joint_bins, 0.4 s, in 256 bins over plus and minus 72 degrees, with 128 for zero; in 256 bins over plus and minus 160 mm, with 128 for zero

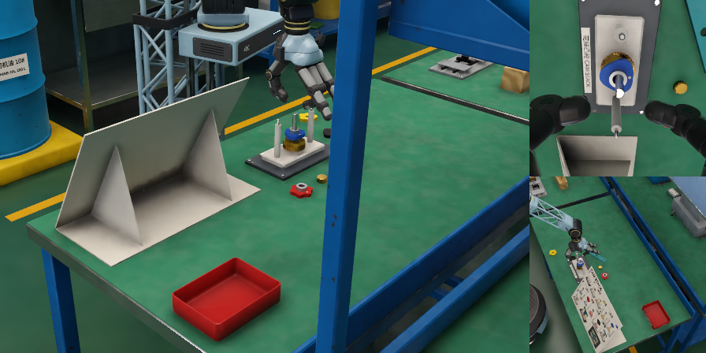R joints 57 25 18 109 -10 46 -19, 512 -417 1000, 2 0 -100, 96 -27 2, 51, tips 0 -38 160, 30 125 157, 0 36 161, -30 125 157. Torso joints 485. Base. Camera 1174 -1846 1640, -41 78 -47, 88 47 2

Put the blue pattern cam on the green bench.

126 134 125 131 125 118 130 86 128 128 128 128 128 128 128 128 128 128 128 128 128 128 128 128
